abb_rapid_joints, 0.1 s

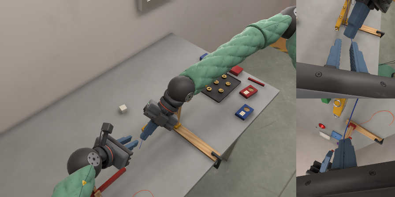R joints 117 41 -109 122 -75 35 -47, 662 41 212, 18 67 -72, -77 -35 -53, 0. L joints 122 56 -119 120 -30 35 -57, 669 96 235, 4 -85 -53, -100 -5 0, 18. Torso joints 516. Camera 338 392 939, 44 -50 -74, -76 -66 0
T_ROB_R: MoveAbsJ [116.8,40.9,-108.8,121.9,-75.4,34.7,-46.9], vmax, fine, tool0;
T_ROB_R: g_MoveTo 0.0;
T_ROB_L: MoveAbsJ [121.9,55.9,-118.7,119.7,-29.6,34.7,-57.1], vmax, fine, tool0;
T_ROB_L: g_MoveTo 18.0;
Set_torso [516.1];

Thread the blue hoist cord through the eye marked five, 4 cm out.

T_ROB_R: MoveAbsJ [120.2,39.0,-110.9,122.4,-81.4,37.7,-47.1], vmax, fine, tool0;
T_ROB_L: MoveAbsJ [119.9,54.1,-117.0,116.8,-28.9,38.8,-60.3], vmax, fine, tool0;
